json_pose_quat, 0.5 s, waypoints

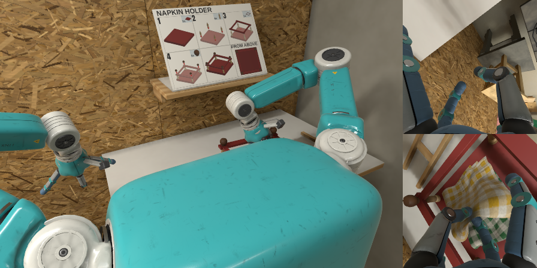R 338 -318 131, 0 -53 -85, 5 85 -53, 0, tips 0 -4 122, 71 0 123, 0 9 121, -72 0 123. L 424 272 155, 41 1 -91, -89 -19 -41, 22, tips 0 18 123, 96 0 108, 0 -18 123, -95 0 110. Base. Camera -248 178 603, 80 -35 -49, -42 -91 -4
{"right": {"position": [0.338, -0.318, 0.131], "rotation": [0.006, 0.025, 0.961, -0.274], "gripper": 0.000, "thumb": [0.000, -0.004, 0.122], "index": [0.071, 0.000, 0.123], "middle": [0.000, 0.009, 0.121], "ring": [-0.072, 0.000, 0.123]}, "left": {"position": [0.424, 0.272, 0.155], "rotation": [0.138, -0.755, 0.622, -0.158], "gripper": 0.022, "thumb": [0.000, 0.018, 0.123], "index": [0.096, 0.000, 0.108], "middle": [0.000, -0.018, 0.123], "ring": [-0.095, 0.000, 0.110]}, "base": [0.000, 0.000, 0.000]}

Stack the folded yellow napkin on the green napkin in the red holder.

{"right": {"position": [0.340, -0.287, 0.121], "rotation": [0.002, 0.029, 0.984, -0.177], "thumb": [0.000, 0.030, 0.086], "middle": [0.000, -0.034, 0.069], "ring": [-0.071, 0.000, 0.123]}, "left": {"ring": [-0.096, 0.000, 0.109]}}
